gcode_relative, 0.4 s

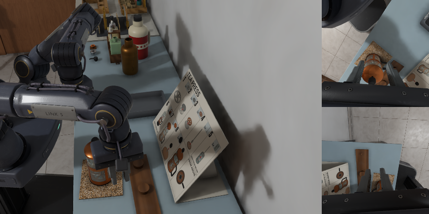R 536 -403 299, 0 0 -100, -92 -39 0, 20. L 347 -108 248, 0 1 -100, 71 71 1, 50. Base. Camera 657 -877 912, -4 78 -63, 100 6 1

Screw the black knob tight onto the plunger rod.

M2
